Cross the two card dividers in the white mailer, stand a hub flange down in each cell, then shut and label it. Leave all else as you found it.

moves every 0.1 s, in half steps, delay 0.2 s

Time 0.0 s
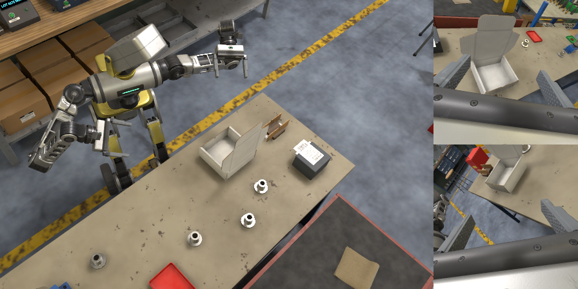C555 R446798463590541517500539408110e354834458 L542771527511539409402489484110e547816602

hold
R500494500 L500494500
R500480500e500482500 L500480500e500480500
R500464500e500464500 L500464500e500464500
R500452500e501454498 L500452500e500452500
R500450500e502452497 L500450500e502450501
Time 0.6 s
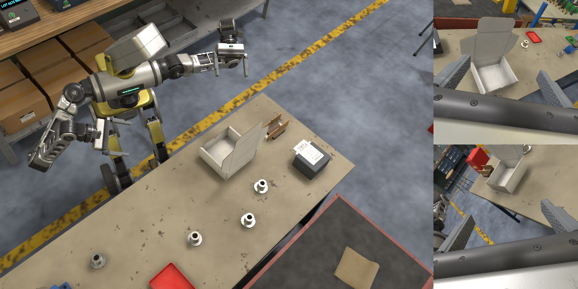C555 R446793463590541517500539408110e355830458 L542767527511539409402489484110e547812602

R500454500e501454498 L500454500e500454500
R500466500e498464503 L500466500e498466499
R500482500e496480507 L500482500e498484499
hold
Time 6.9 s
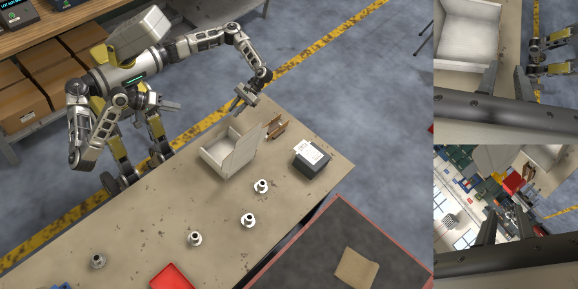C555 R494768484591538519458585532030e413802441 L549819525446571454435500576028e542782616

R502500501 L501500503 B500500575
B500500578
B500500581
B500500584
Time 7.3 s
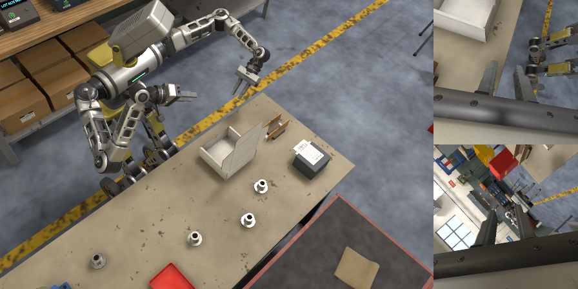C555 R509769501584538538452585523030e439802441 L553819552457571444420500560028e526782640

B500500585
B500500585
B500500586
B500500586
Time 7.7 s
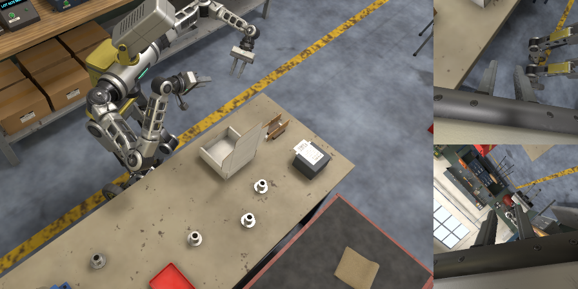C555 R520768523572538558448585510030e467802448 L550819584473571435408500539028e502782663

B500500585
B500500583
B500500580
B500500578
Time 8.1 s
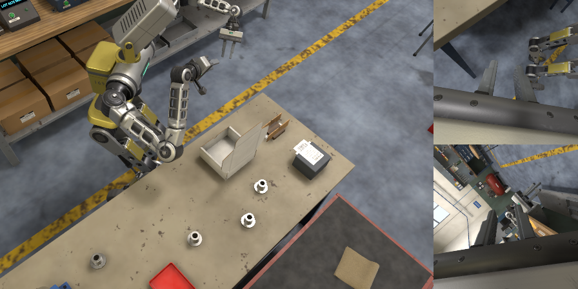C555 R526768548555538574447585496030e493802462 L540819615490571430401500514028e473782679

B500500575
B500500571
B500500566
L501500498 B500500561
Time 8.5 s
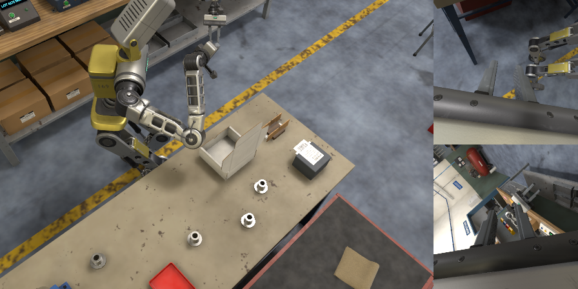C555 R525768572537538585449585484030e513802480 L523819640506571429400500491028e445782687

B500500556
B500500551
R499500497 B500500544
B500500538
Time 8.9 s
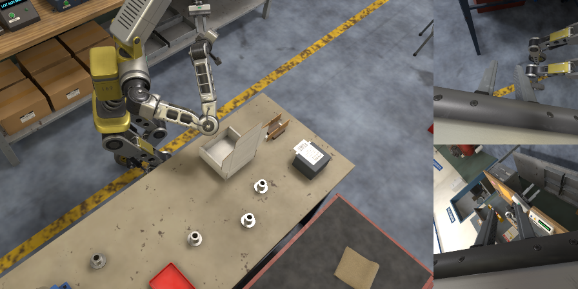C555 R521768589521538590453585476030e525802496 L507819656519571432403500474028e423782688

L501500498 B500500531
B500500524
B500500517
R501500498 L503500499 B500500510
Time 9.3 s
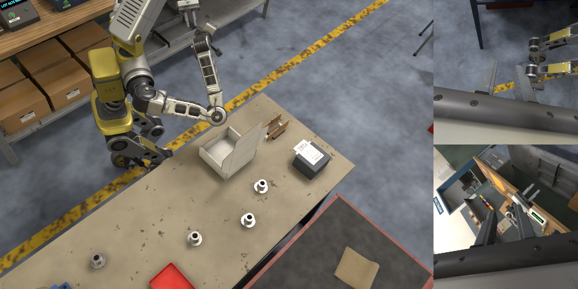C555 R517768598512538592455585471030e529802504 L497819664525571434407500464028e412782688

B502500503
B512500500
B527500500
B542500500
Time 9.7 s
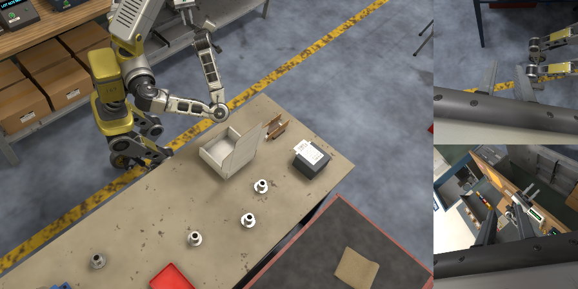C555 R516768601509538592456585470030e533802508 L495819666527571435408500461028e410782688

B553500500
B558500500
B557500500
B551500500
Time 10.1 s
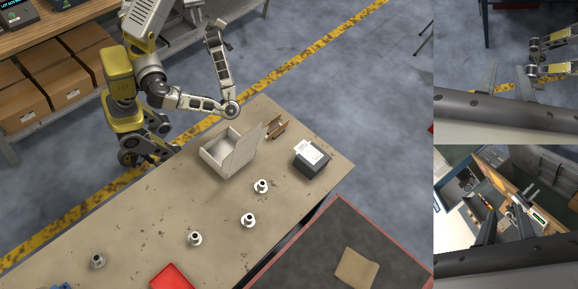C555 R531768607510538592456585470030e546802514 L509819672527571435408500461028e423782694

B540500500
B525500500
hold
B500500495
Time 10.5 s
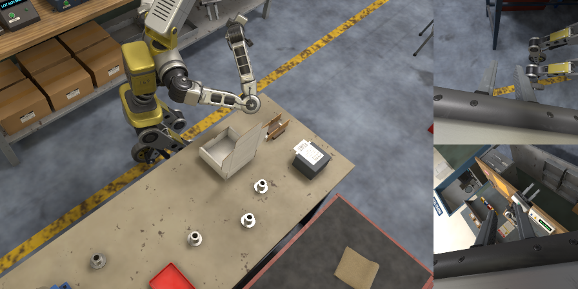C555 R552769616509538592456585470030e566802522 L530820680527571435408500461028e444782702

L497498498 B498500487
B500500478
B500500470
R501500498 L501500498500502500500 B500500462
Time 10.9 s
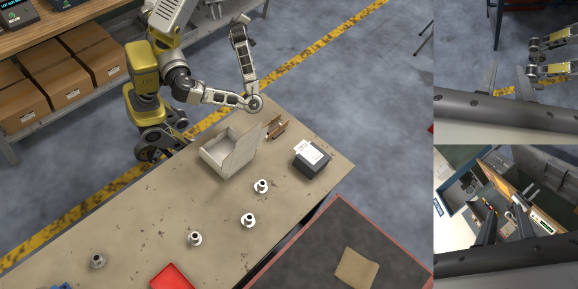C555 R553768615511538592456585470030e567802521 L533819680526571434407500463028e448782703

B500500454
B501500446
L503500499 B501500439
R501500498 B500500434
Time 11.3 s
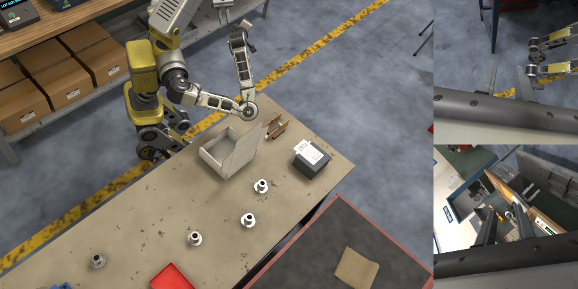C555 R558768602523538590452585476030e558802506 L546819670517571431403500476028e468781704

B500500429
B500500425
B500500421
B500500419
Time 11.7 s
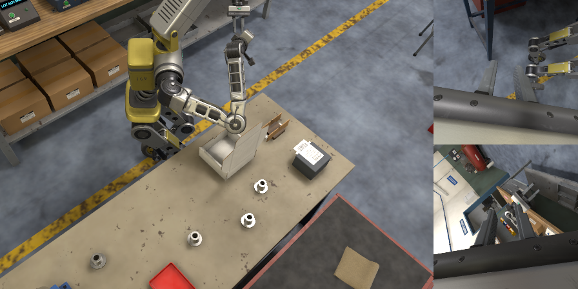C555 R563768582540538583449585486030e542802487 L564819651503571429400500496028e495781700

B500500417
B500500416
B500500416
B500500417
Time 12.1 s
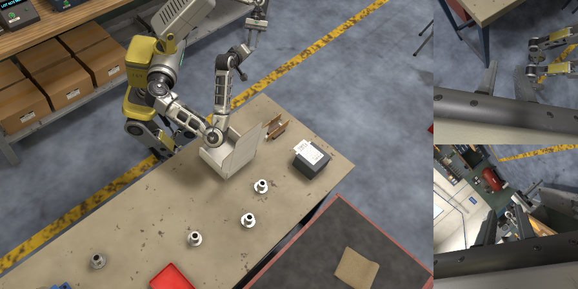C555 R562769558559538571447585499030e519802470 L580819624485571431402500520028e525781688

B500500420
B500500423
L500500500 B500500427
B500500431
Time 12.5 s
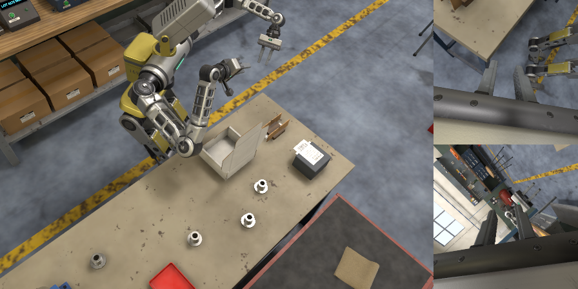C555 R555769534575538555448585512030e493802459 L589819594469571436410500543028e550781669

B500500436
B500500443
B500500450
B500500457
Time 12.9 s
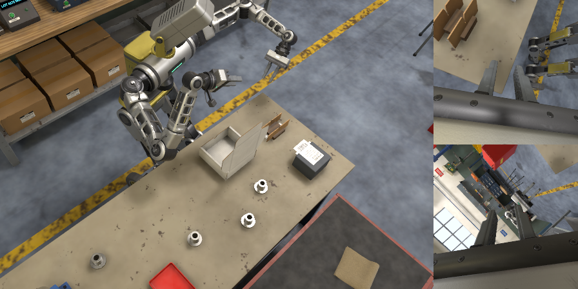C555 R546769516584538539452585522030e471802456 L590819568457571444420500560028e567781650

L501500503 B500500465
R501500503 B500500474
B500500482
L501500503 B500500491
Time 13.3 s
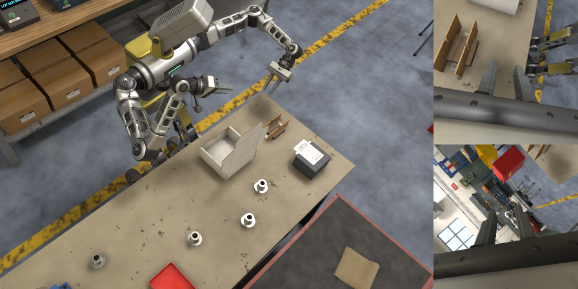C555 R538769506588538529455585528030e458802455 L589819553451571449428500570028e575781639

R502500501
hold
hold
hold
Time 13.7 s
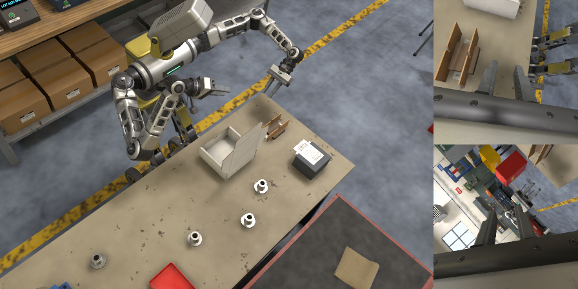C555 R537769505589538526455585529030e456802456 L588819550450571450430500571028e576781637

hold
L502500501
L504500505500498500500
L509498508501496498500
L513496513501496498500
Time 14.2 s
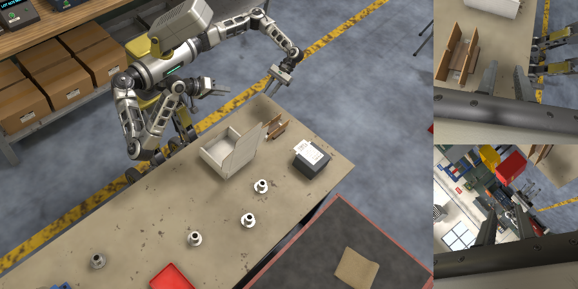C555 R537768505589538526455585529030e456802456 L589819550450571450430500571028e576782637

L518496516499494497500
L521496520499492497500e492496514
L525494524502492497500e492494514
L527492528500490496500e491496515
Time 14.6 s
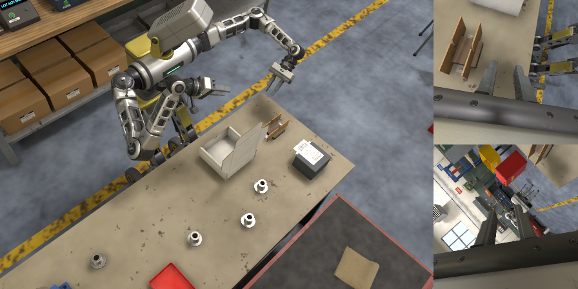C555 R537769505589538526455585529030e456802456 L592819553453571448427501568028e575782639

L530496532499488497500e489502519
L532494536499486497500e489504519
L533494538499486497500e489506519
L535496540499486497500e485504521
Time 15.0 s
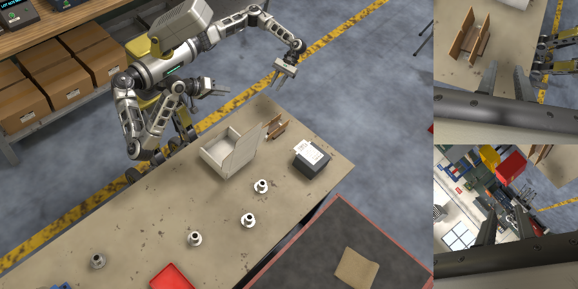C555 R537769505589538526455585529030e456802456 L599817560460573444421503561028e572782644

L534500541498486499500e485508521
L531500542497486501500e485514521
L530504544497484501500e486520520
L528506543496484502500e487524518
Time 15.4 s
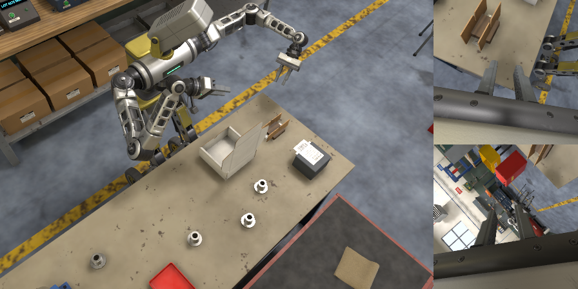C555 R537768505589538526455585529030e456802456 L606817569466572439415504552028e569784648

L526510539496486502500e488526516
L522516534495488504500e490528513
L520518529494488506500e491530511
L517520522494490506500
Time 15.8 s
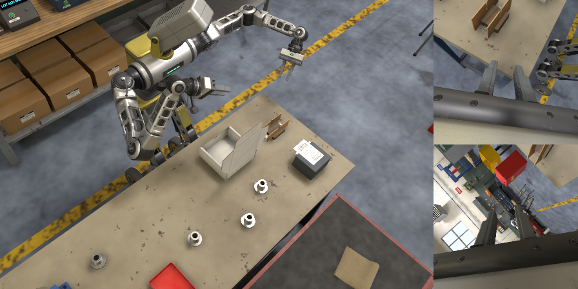C555 R537768505589538527455585529030e456802456 L611818577471570434410504544028e567788652

Re501500503 L514522515494492506500e498538499
L512524507493494508500e501544494
L511530497490496508500e508550486
L508536486492500509500e510552480
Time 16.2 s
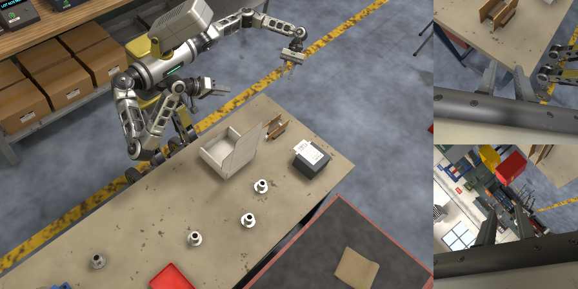C555 R537768505589538526455585529030e457802456 L614822581473566430407502537028e565793653

L506528478493502508500
L503520472493504508500
L500518465496506507500e516526470
L500516458497508505500e521516466
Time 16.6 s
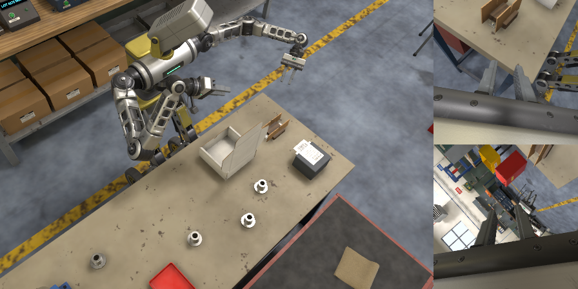C555 R537768505589538526455585529030e457802456 L616829577468559426407498538028e568805648

L499510455498510503500e521516461
L497506451499512502500e523514458
L493502449499512502500e522508460
L492500448500514500500e521504457
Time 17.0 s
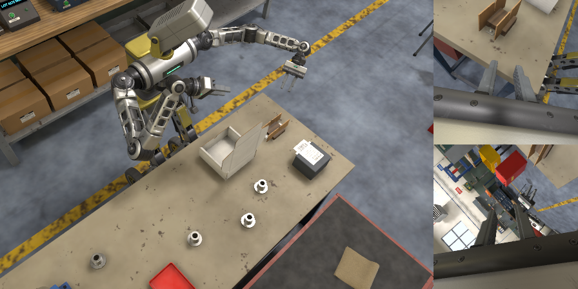C555 R537768505589538526455585529030e457802456 L615831569462557427410496544028e571808642

L489496449501516498500e522500455
L489490449502518497500e522490455
L488488453503518495500e521488457
L491484457503516495500e518486459
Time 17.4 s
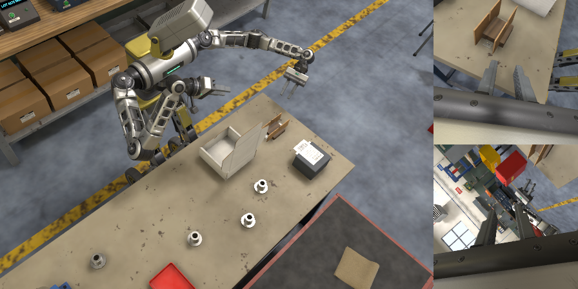C555 R537769505589538526455585529030e457802456 L613831557453558433417496555028e577808630

L491484460504514493500e517484461
L491482464505514491500e514482464
L494482468507512492500e512478468
L494480471506510494500e511478469
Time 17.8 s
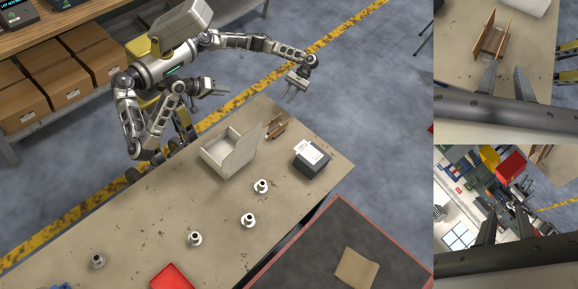C555 R537768505589538526455585529030e457802456 L611827548449562441423498564028e581805622

L496480476504510493500e510480471
L495482481504510493500e507480476
L498484485504508493500e507478481
L498486487504506493500
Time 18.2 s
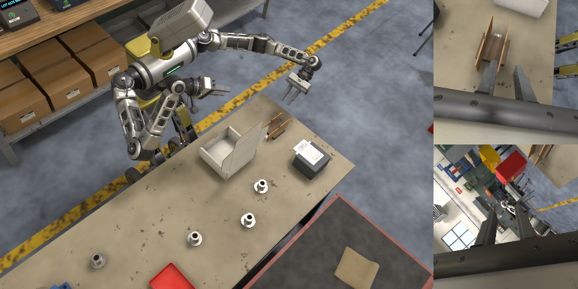C555 R537768505589538526455585529030e457802456 L610823543448567447428499570028e583800615

L499488490503504495500
L498492492502502497500
L500494493501502498500
hold
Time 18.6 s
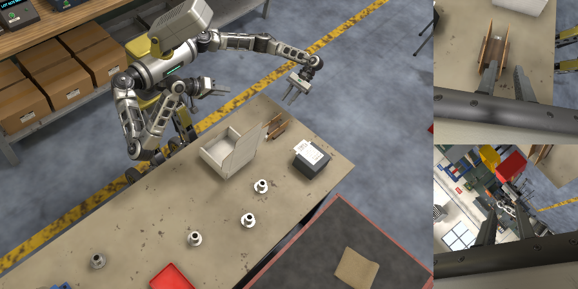C555 R537769505589538526455585529030e457802456 L610820540449570451431500572028e584798613

hold
hold
L493518496
L487538490
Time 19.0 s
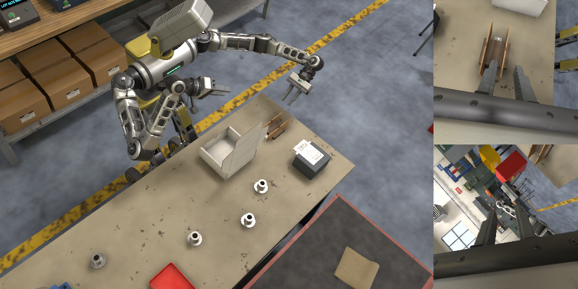C555 R537768505589538526455585529030e457802456 L610820540448570451431500573028e584797612

L485552486
L484558484501500498500
L483558482
L482552484e497514505
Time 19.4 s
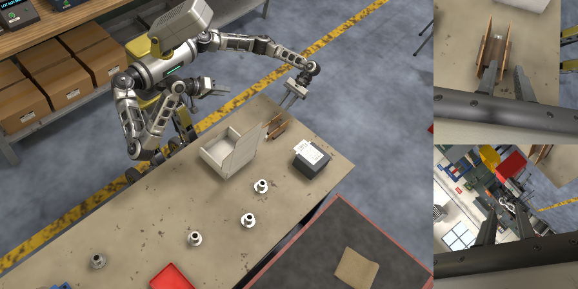C555 R537769505589538526455585529030e457802456 L607830537449571451431500573028e583802613

L485540486
L488528488
L488524488
L489522491
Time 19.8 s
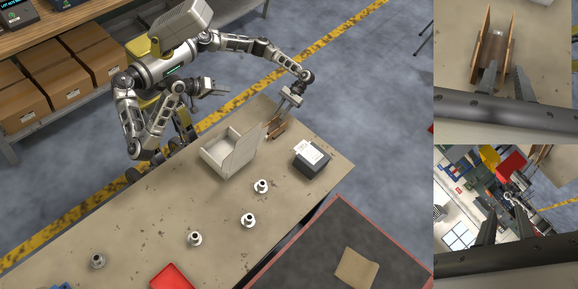C555 R537768505589538526455585529030e457802456 L603839534449571451431500573028e582804614

L494512494
hold
L500500500
L500500500500500500472
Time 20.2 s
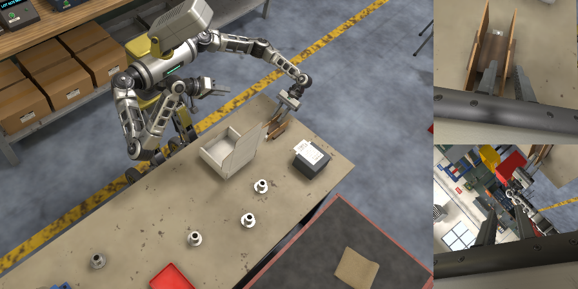C555 R537769505589538526455585529030e457802456 L602842533449571451431500573028e582806614

hold
hold
hold
hold
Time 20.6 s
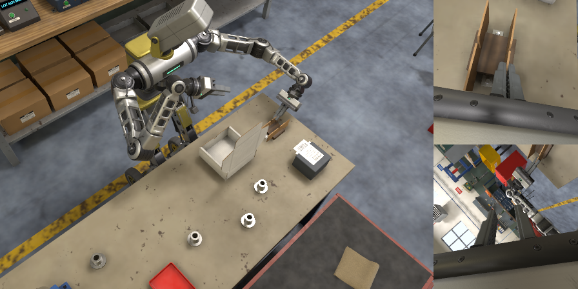C555 R537769505589538526455585529030e457802456 L602842533449571451431500573002e582806614

hold
L500476500
L500452500501498503500
L497440501502490508500
L494444499503484518500
L493452496504478524500
